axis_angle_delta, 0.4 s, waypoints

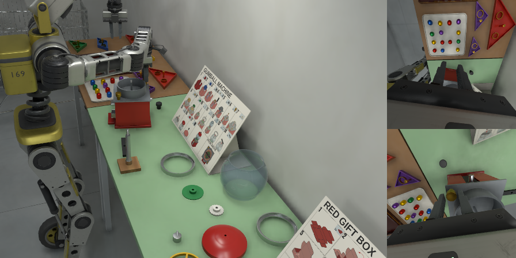R 454 141 181, 0 0 -100, -12 -99 0, 31. L 379 363 307, 0 0 -100, 97 -26 0, 26. Base. Camera -31 -1518 1024, 34 77 -54, 92 -38 5

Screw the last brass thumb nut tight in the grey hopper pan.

right position: 0.0 0.0 1.0; rotation: -0.26 -0.07 0.96 0.2
left position: 0.0 0.0 0.0; rotation: 0.94 -0.33 -0.06 0.6
base: 0.0 0.0 0.0
